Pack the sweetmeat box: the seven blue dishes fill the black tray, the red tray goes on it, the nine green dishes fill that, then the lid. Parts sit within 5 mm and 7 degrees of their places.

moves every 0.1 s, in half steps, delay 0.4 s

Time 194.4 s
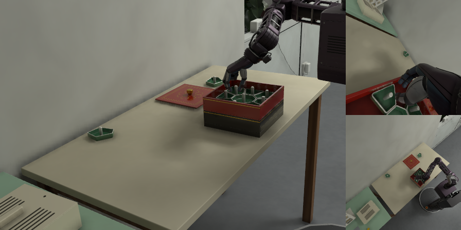C524 R544626598491600501400491503019t512523605i520556606m506555606r492534555l482533550e599568657

B521523557
B524526564
B527528571
B528530575
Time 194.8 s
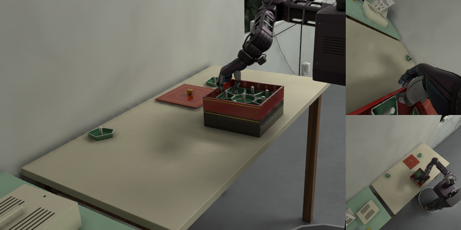C524 R534626589491600501401491494019t512523605i520556606m506555606r492534555l482533550e580568651

B528531578
B528532578
B529531578
B528531576
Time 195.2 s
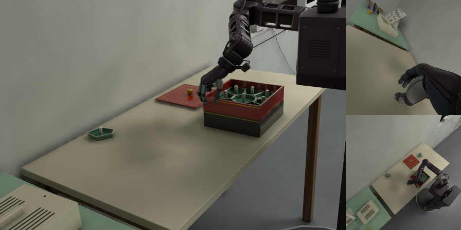C524 R515626566491600499404491474019t512523605i520556606m506555606r492534555l482533550e547568636

B526528571
B524526566
B522523559
B519520549
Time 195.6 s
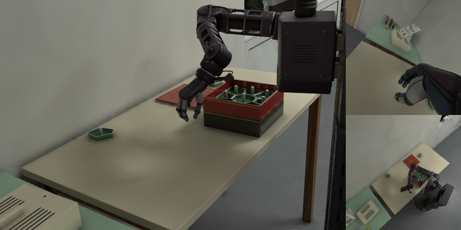C524 R499627535492600497413491452019t512523605i520556606m506555606r492534555l482533550e514568611

B516516540
B511512530
B507507519
B503503508
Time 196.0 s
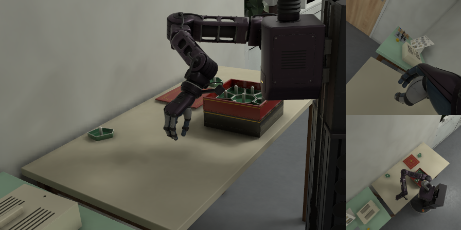C524 R492627508492600495423491436019t512523605i520556606m506555606r492534555l482533550e494568586

hold
hold
hold
hold
